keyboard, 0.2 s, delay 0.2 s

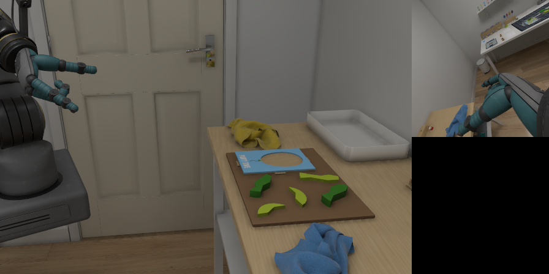R -192 142 560, 95 31 6, -6 36 -93, 61, tips 13 -11 103, 13 89 104, 5 37 64. Base. Camera 490, 0 37 93, 100 1 0

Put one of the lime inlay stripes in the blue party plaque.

> d1 w1 x1 B 21 24 -2.9
